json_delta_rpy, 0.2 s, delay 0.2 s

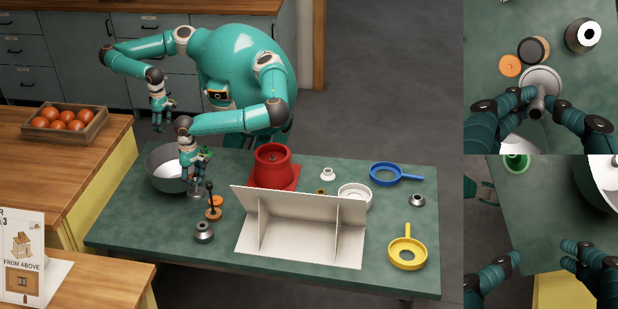R 347 -117 890, 0 -1 -100, 94 34 0, 45, tips 0 -31 145, 12 31 146, -12 31 146. L 519 248 897, 0 1 -100, 99 11 0, 5, tips 0 11 145, 12 -12 147, -12 -11 146. Base. Camera 1401 1425 2101, -54 -59 -60, -69 72 -9

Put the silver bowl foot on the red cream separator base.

{"right": {"position": {"x": 0.0, "y": 0.1, "z": -2.3}, "rotation": {"roll": -0.2, "pitch": 0.1, "yaw": -0.6}}, "left": {"position": {"x": -43.5, "y": -9.9, "z": 17.6}, "rotation": {"roll": 0.1, "pitch": 0.1, "yaw": 1.3}, "grip": 0.00}}
